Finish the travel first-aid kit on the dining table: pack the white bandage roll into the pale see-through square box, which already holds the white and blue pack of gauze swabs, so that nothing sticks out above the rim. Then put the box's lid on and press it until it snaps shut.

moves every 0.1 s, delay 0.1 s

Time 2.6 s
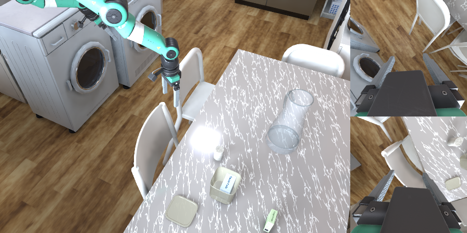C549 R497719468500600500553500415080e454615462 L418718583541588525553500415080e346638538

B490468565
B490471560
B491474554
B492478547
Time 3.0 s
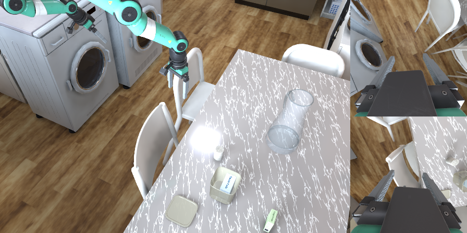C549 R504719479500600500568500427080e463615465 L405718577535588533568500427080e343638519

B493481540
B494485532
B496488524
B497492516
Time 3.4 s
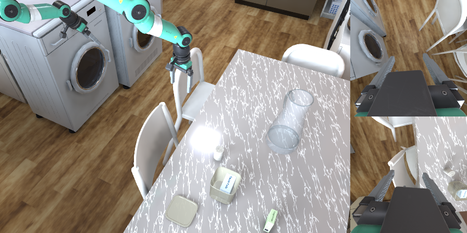C549 R507719486500600500577500436080e468615467 L397718571531588537576500436080e342638507

B498496509
hold
hold
hold
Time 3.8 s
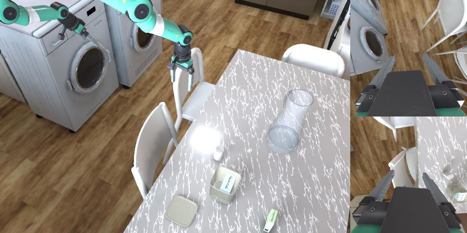C549 R508719488500600500579500438080e470615468 L395718570530588538579500438080e342638503

hold
R513499494502506497482e499504492
R527497486504512493500e498509484
R543493474505519489500e495514475
R551489466506523486500
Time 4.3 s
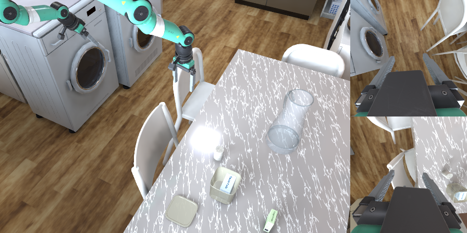C549 R512719486503600502574499433074e469616466 L395718570530588538578500438080e342638503

R554485458507526485500
R552481452508527484500
R548477447507527483500
R543475443506527483500
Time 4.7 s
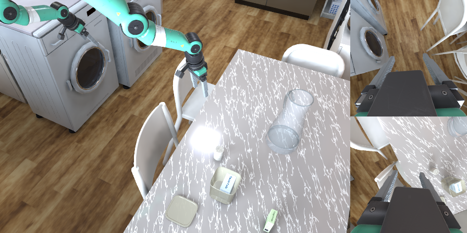C549 R530714472522597507550495414062e467621455 L395718570530588537578500438080e342638503

R537472440506526483500
R532469438506526483500
R525466436506525483500
R520466437505524483500
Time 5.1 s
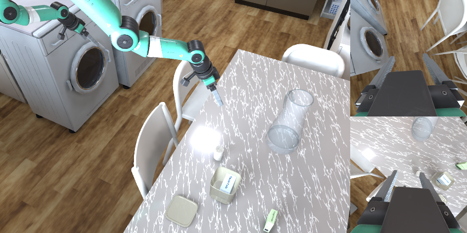C549 R544704451543590504518495402062e461627445 L395718570530588537578500438080e342638503

R513471447503519486500
R507479462502513490500
R503488480501507495500
R501495492500503498500
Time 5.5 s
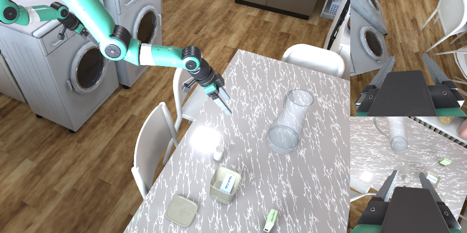C549 R549693432558581496493500400062e454630439 L395718570530588537578500438080e342638503

hold
hold
hold
hold
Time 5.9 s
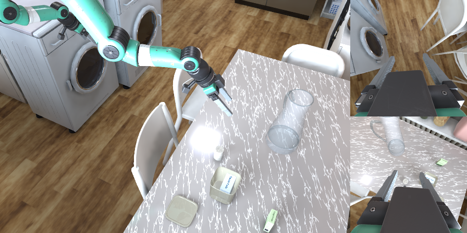C549 R550692430559580494491500400062e454631439 L395718570530588538579500438080e342638503

R500503500 L500502500
R500507500e500507500 L500507500e500507500
R500513500e500513500 L500513500e500513500
R500518500e499520500 L500518500e499520499
R500523500e500523500 L500522500e500523500
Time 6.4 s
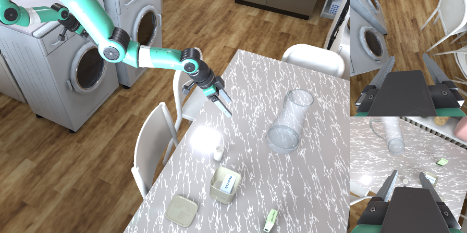C549 R550694430559580494491500400062e454633439 L395721570530588538579500438080e343640503

R500527500e500525500 L500527500e501525501
R500530500e501525500 L500531500e502525502
R500529500e501525500 L500530500e502525502
R500527500e500525500 L500527500e501525501
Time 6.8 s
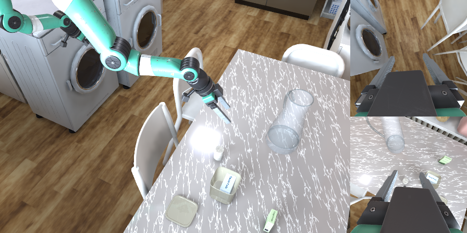C549 R550703430559580494491500400062e454641439 L395730570530588538579500438080e343648504

R500526500e500525500 L500525500e500525500
R500526500e500525500 L500525500e500525500
R500524500e500525500 L500524500e500525500
R500524500e500525500 L500525500e500525500
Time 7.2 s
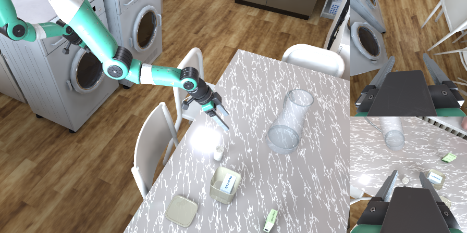C549 R550715430559580494491500400062e454652439 L395741570530588538579500438080e343660504

R500524500e499525500 L500524500e500525500
R500526500e500525500 L500525500e500525500
R500524500e500525500 L500524500e500525500
R500525500e500525500 L500525500e500525500
